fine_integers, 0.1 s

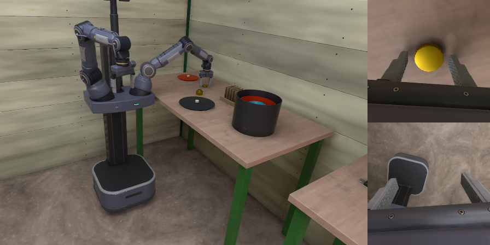R 521 -139 245, -1 0 -100, 34 -94 0, 105. L 53 748 22, 0 0 -100, 31 95 0, 68. Base. Camera 1740 -544 681, -75 49 -44, 52 85 6
52115,-13855,24544,30948,5374,-88,10489,5306,74802,2193,4986,31015,-32,6750,0,0,0

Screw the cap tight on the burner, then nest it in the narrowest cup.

52126,-13880,24536,30950,5374,-89,10489,5210,74804,1448,4988,31026,-18,6750,6,-5,-1
